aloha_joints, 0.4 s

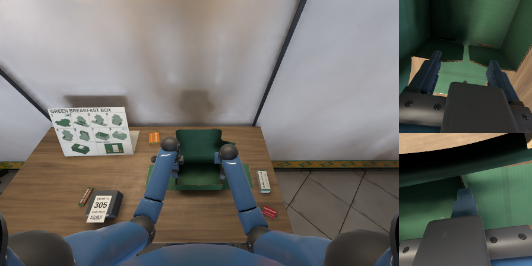R joints -14 4 99 -5 -84 14, 524 -121 96, 34 0 -94, 0 -100 0, 0. L joints -13 10 95 0 -104 -77, 480 121 92, 0 0 -100, -100 0 0, 73. Torso joints 761. Base. Camera 102 -1 880, 62 0 -79, 0 -100 0
[-0.230, 0.166, 1.650, 0.001, -1.819, -1.344, 0.78, -0.252, 0.076, 1.733, -0.085, -1.474, 0.250, 0.00, 0.761, 0.000, 0.000, 0.000]

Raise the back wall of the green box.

[-0.231, 0.156, 1.633, 0.002, -1.792, -1.343, 0.79, -0.107, 0.086, 1.783, -0.020, -1.679, 0.108, 0.00, 0.760, 0.000, 0.000, 0.000]
